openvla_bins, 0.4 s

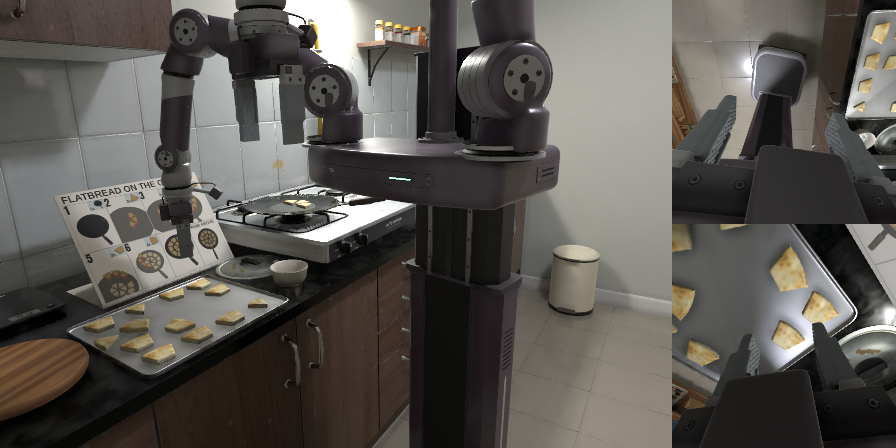R -367 59 1105, 4 96 27, -36 -24 90, 57. L -90 -124 620, 4 96 26, -67 -17 72, 94. Base. Camera 464, -4 -96 -26

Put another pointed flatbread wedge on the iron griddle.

97 166 70 127 85 115 155 128 128 128 128 128 128 255 128 128 128
